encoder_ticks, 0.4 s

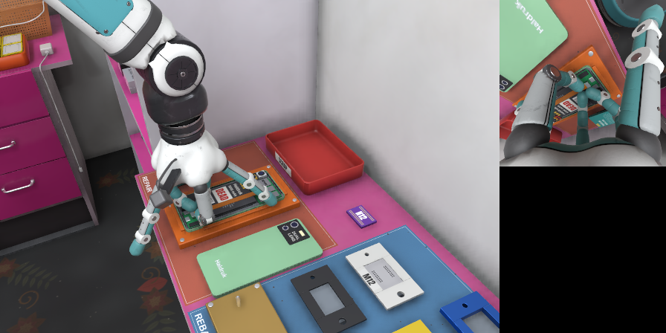R joints -15 27 117 0 35 -82, 511 118 18, 1 0 -100, -12 99 0, 7, tips 0 -11 131, 104 -34 137, 7 11 133, -7 9 132, -107 -34 134. Torso joints 662. Base. Camera 476 -384 491, 18 76 -62, 96 -29 -7
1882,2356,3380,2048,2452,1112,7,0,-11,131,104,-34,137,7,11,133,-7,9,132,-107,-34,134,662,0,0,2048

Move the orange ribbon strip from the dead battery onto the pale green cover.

1881,2349,3383,2047,2456,1113,0,0,-8,130,105,-34,137,5,6,130,-5,7,131,-100,-33,140,662,0,0,2048
